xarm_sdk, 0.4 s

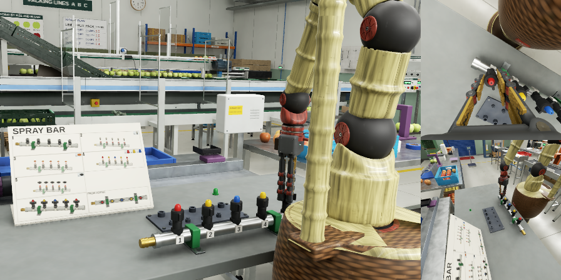R 342 -64 962, 0 0 -100, -52 86 0, 32. Base. Camera -601 763 1337, 85 -50 -18, -50 -87 4
arm.set_servo_cartesian([342.4, -64.3, 961.5, 179.8, -0.2, -148.9])
arm.set_gripper_position(205)
base.move(0.0, 0.0, 0.0)

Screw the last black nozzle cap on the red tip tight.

arm.set_servo_cartesian([342.4, -63.8, 961.1, 180.0, -0.3, -200.1])
arm.set_gripper_position(0)
base.move(0.2, 0.0, 0.0)
